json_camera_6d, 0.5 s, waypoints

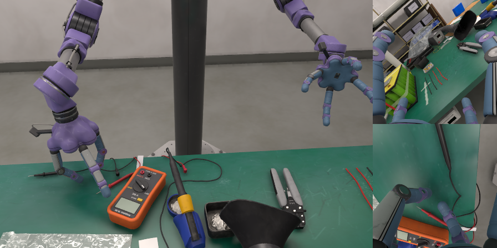R -283 141 939, 13 87 48, 79 -38 48, 24, tips 0 -22 179, 146 0 157, 0 22 179, -145 0 158. L 477 -87 1020, -22 66 -72, -97 -23 8, 195, tips 0 110 179, 110 0 179, 0 -110 179, -110 0 179. Camera 723, 0 -78 -62
{"right": {"position": [-0.283, 0.141, 0.939], "rotation": [-0.598, -0.317, 0.736, 0.791, -0.383, 0.478], "gripper": 0.024, "thumb": [0.000, -0.022, 0.179], "index": [0.146, 0.000, 0.157], "middle": [0.000, 0.022, 0.179], "ring": [-0.145, 0.000, 0.158]}, "left": {"position": [0.477, -0.087, 1.020], "rotation": [0.111, -0.714, -0.691, -0.969, -0.231, 0.083], "gripper": 0.195, "thumb": [0.000, 0.110, 0.179], "index": [0.110, 0.000, 0.179], "middle": [0.000, -0.110, 0.179], "ring": [-0.110, 0.000, 0.179]}}

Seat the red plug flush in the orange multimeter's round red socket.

{"right": {"position": [-0.284, 0.147, 0.944], "rotation": [-0.451, -0.351, 0.821, 0.886, -0.288, 0.364], "gripper": 0.024, "thumb": [0.000, -0.022, 0.179], "index": [0.146, 0.000, 0.158], "middle": [0.000, 0.022, 0.179], "ring": [-0.146, 0.000, 0.157]}, "left": {"position": [0.477, -0.087, 1.020], "rotation": [0.110, -0.714, -0.691, -0.970, -0.230, 0.083], "gripper": 0.195, "thumb": [0.000, 0.110, 0.179], "index": [0.110, 0.000, 0.179], "middle": [0.000, -0.110, 0.179], "ring": [-0.110, 0.000, 0.179]}}
